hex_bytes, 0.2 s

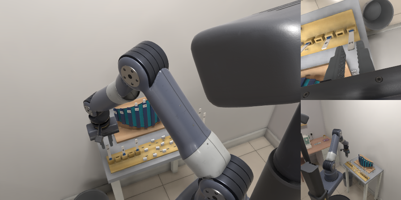R -211 837 641, 0 100 0, -94 0 -35, 21. Base. Camera 976, -3 68 73, 100 4 0

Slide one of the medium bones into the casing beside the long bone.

800800800800800800FF5800800800
